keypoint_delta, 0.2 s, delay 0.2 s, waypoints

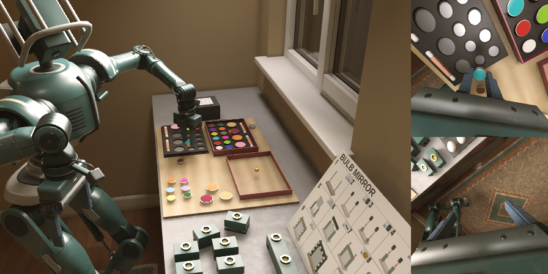R -294 559 681, 0 100 0, -21 0 -98, 110. L -94 810 1468, -1 100 1, 78 1 -62, 28. Base. Camera 878, -2 48 88, 100 3 0

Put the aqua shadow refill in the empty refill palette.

L520500590497500503503500497 B500500500
